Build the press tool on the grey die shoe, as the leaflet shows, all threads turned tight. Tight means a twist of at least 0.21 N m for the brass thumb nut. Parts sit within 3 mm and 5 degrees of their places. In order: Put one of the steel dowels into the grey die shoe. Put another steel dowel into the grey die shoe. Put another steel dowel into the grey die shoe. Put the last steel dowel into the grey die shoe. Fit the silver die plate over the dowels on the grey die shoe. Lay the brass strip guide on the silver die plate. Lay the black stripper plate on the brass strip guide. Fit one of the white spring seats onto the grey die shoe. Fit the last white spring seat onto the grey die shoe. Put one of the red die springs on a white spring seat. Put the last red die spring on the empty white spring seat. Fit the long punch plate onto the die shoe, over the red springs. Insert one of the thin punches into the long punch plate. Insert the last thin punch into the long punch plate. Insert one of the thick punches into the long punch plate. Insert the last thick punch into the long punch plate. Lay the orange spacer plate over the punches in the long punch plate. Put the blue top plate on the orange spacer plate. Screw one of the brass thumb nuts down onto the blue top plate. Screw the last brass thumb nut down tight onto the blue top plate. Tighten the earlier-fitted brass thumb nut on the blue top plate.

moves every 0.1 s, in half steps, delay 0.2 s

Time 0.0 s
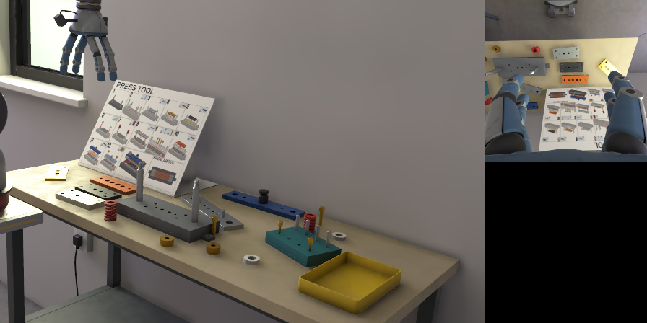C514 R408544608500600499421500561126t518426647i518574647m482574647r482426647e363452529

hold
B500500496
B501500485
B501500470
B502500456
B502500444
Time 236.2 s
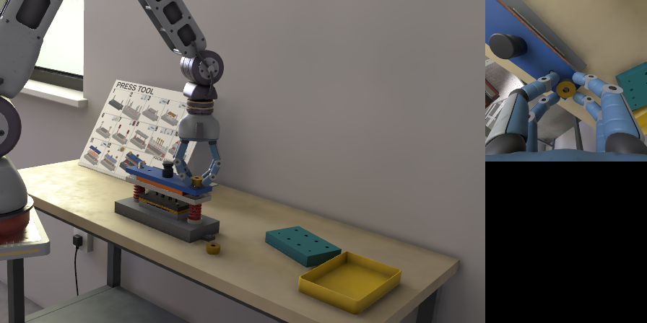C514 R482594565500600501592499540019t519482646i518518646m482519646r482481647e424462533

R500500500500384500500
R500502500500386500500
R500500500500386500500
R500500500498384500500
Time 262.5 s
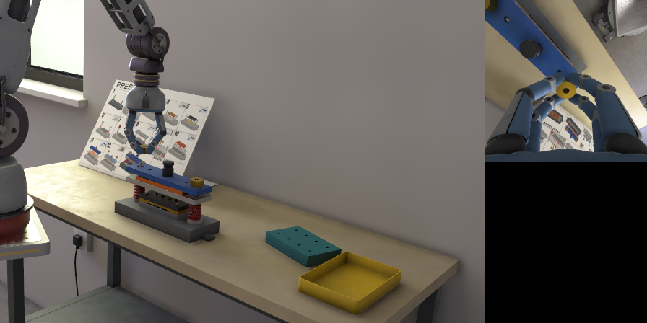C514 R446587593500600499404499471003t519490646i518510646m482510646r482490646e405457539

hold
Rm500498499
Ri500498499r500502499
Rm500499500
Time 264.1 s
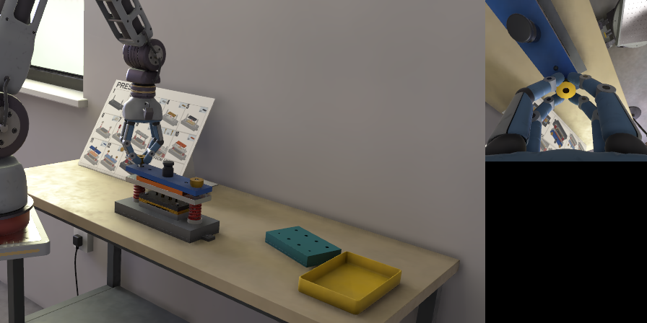C514 R445592594500600500407499463004t519490646i518510647m482510647r482489647e407459542

R500506500500544500500
R500502500500584500500
R500500500500604500500
R500500500500608502500
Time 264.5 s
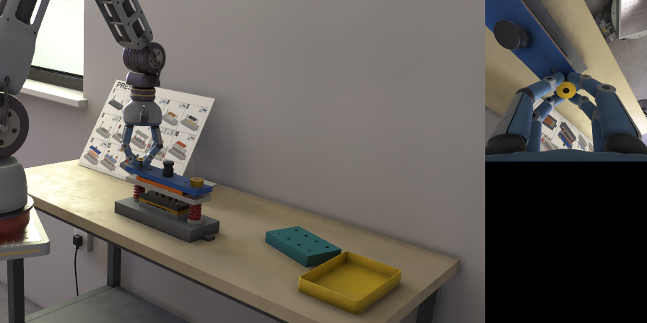C514 R445594594500600500400500492004t519490647i518510647m482511647r482490647e408459543

R502500500500608502500
R502500500500608500500
R500500500500608500500
R500500500500608500500
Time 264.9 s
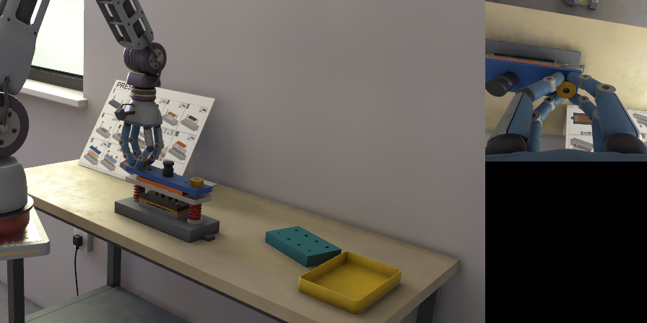C514 R445594594499600500424499565004t519490647i518510647m482511647r482490647e408459543

R502500500500608500500
R500500500502608500500
R500500500502608500500
R500500500502608502500
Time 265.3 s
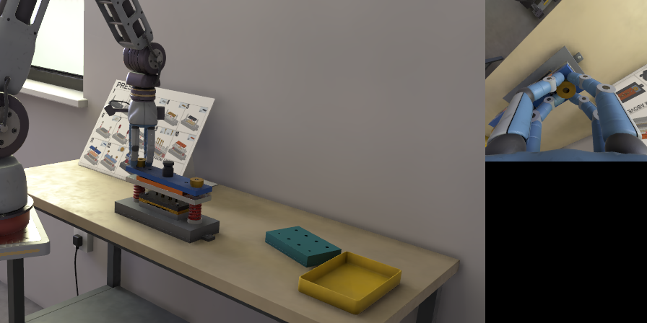C514 R445594594499600501502499600004t519490647i518510647m482511647r482490647e408459543

R500500500500608502500
R500500500500608500500
R500500500500608500500
R500500500502610500500
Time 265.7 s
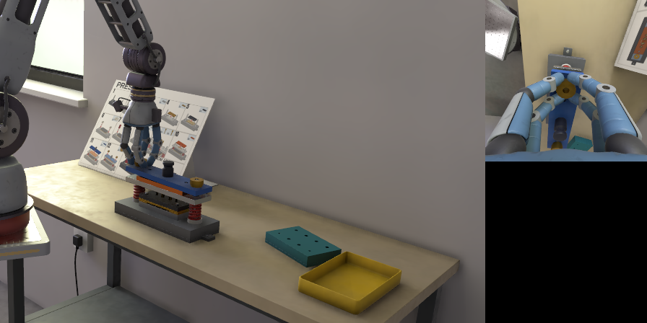C514 R445594594500600501565500576004t519490647i518510647m482511647r482490647e408459543

R500500500502610500500
R500500500500608500500
R500500500500608502500
R500500500502608502500
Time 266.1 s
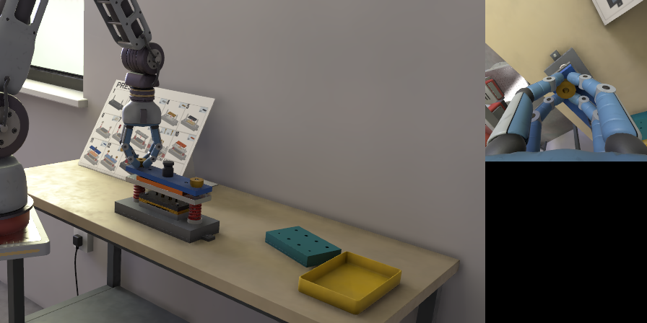C514 R445594594501600501600499508004t519490647i518510647m482511647r482490647e407459543

R500500500502608500500
R500500500500608500500
R500500500500608500500
R500500500500608500500
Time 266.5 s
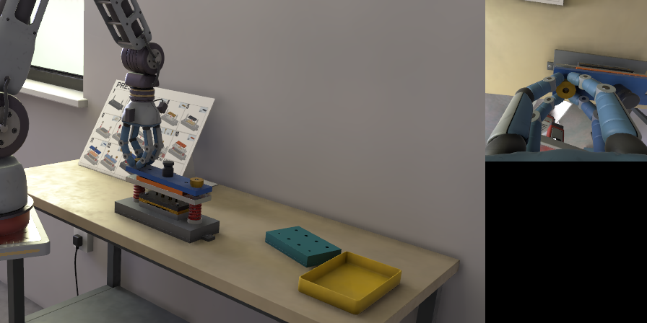C514 R445594594501600500569500428004t519490647i518510647m482511647r482490647e408459543

R500500500500610500500
R502500500500610500500
R502500500502608500500
R500500500502600500500
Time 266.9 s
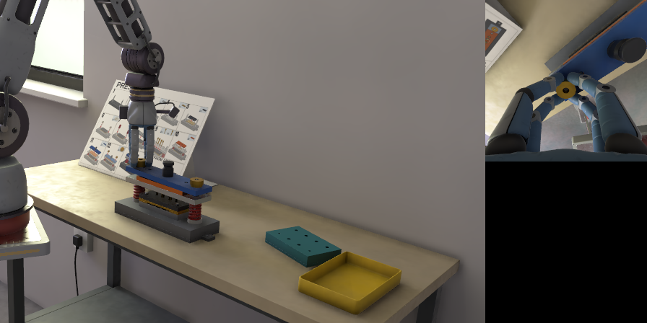C514 R445594594501600499497499400004t518490647i518510647m482511647r482490647e408459543

R500500500500564500500
R502500502500526500500
hold
hold
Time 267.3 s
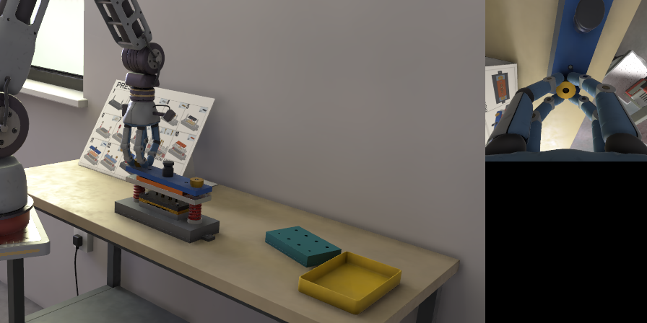C514 R445594594500600499460499408004t518490647i518510647m482511647r482490647e408459543

R500498500i500499500m500499500
Rt500498500i500501500m500501500r500498500
Rt500495500i500505500m500504500r500495500
R500498500500492500500t500493500i500507500m500507500r500493500
R500498500498456500500t500493500i500508500m500507500r500493500
R500500500498418500500t500496500i500506500m500506500r500494500
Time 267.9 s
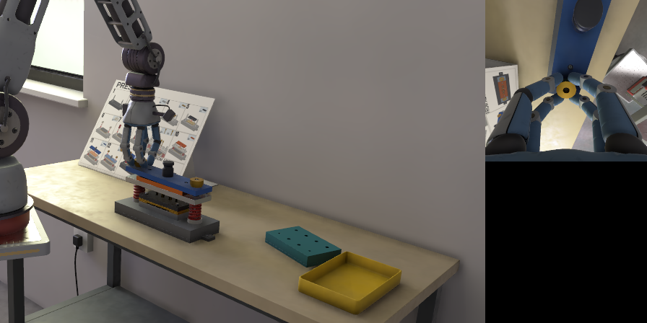C514 R445594594501600499465500406014t519484647i518515647m482515647r482485647e408459543

R500502500500398500500i500503500m500502500r500497500
R500500498500392500500i500501500r500499500
R500500500500392500500i500499500
R500500500500392500500
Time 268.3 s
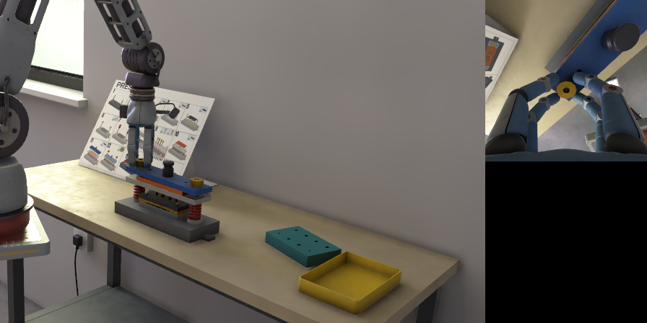C514 R445594594501600500527499404021t519482647i518519647m482519647r482481647e408459543

R500500500500392498500
R500498500500392498500
R500500500500392500500
R500500500498392500500
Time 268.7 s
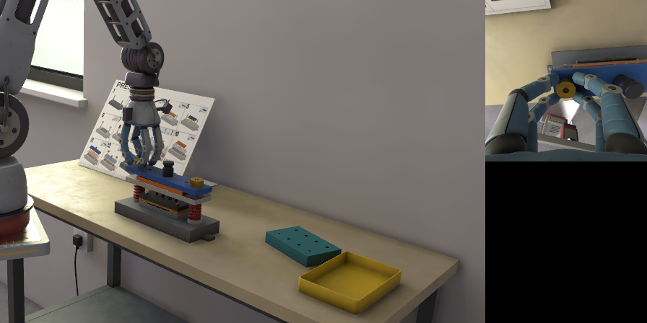C514 R445594594501600501592499460020t519482647i518518647m482518647r482481647e407459543

R500500500500392500500
R500500500500392500500
R500500498500394500500
R500500500498394500500
